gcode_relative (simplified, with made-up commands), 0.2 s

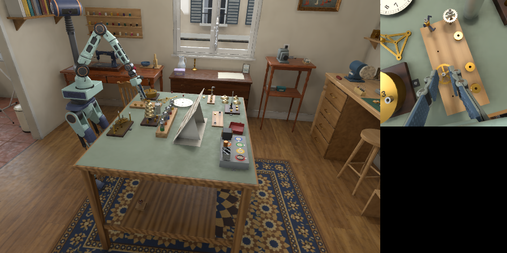R 495 129 86, 38 -2 -92, -5 -100 0, 26. Base. Camera 1183 -1716 890, -12 86 -50, 99 15 2

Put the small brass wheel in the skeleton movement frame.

G91 G1 X0.0 Y0.0 Z-3.3
